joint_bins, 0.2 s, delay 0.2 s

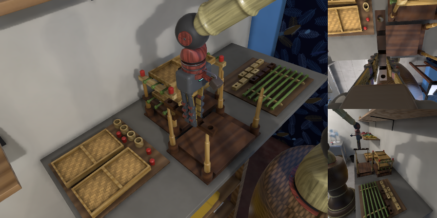R joints -18 -16 31 112 0 53 18, 406 118 283, 0 -1 -100, 0 -100 1, 25. Torso joints 245. Base. Camera 25 516 811, 60 -44 -67, -66 -74 -10

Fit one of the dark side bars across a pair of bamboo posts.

128 132 134 130 128 117 128 22 128 128 128 128
